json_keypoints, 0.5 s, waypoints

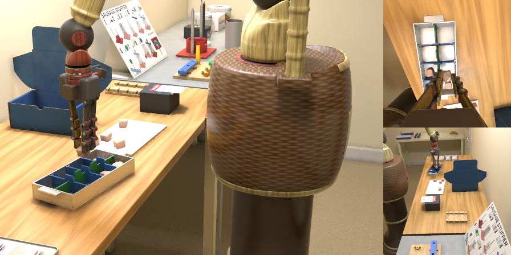R 499 225 102, 0 -1 -100, 92 -38 0, 23. Camera 51 1584 673, 11 -93 -35, -99 -13 1
{"arm": {"points": [498.5, 226.5, 221.7, 478.7, 233.2, 101.6, 518.3, 216.9, 101.8]}}

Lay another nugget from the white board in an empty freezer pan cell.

{"arm": {"points": [499.4, 228.7, 209.9, 479.7, 236.4, 89.9, 519.2, 220.2, 90.0]}}
